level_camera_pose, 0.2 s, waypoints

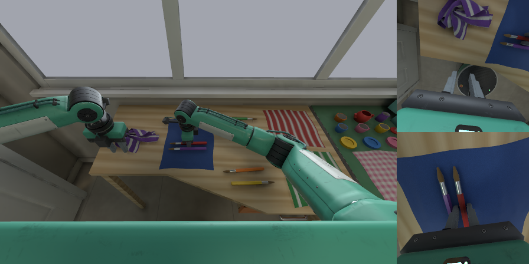R -44 638 432, 1 100 1, -2 -1 100, 21. L -282 484 300, 0 100 0, 100 0 0, 30. Base. Head 0 52. Camera 1395, 0 79 61, 100 0 0
R489660358501600501498499600021 L430621325500600500600500500030 B500500500 E500500

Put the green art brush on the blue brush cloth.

R489659358501600501498499600030
